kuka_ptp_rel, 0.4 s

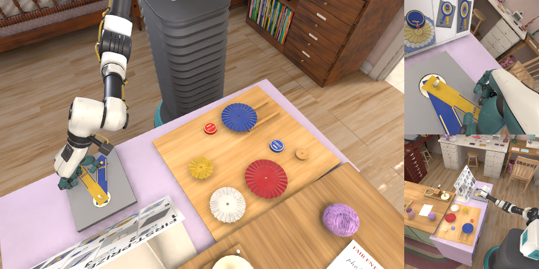R joints 36 33 59 -4 -77 60, 515 -611 36, 1 0 -100, 27 -96 0, 24, tips 16 20 107, 16 75 108, 6 43 74, -10 41 65, -21 39 59. Torso joints 336. Base. Camera 937 -443 693, -49 26 -84, 49 87 -2

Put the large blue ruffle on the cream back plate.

PTP_REL {A1 0.32, A2 0.69, A3 1.88, A4 0.65, A5 -2.12, A6 -0.66}
GRIP(24.6)
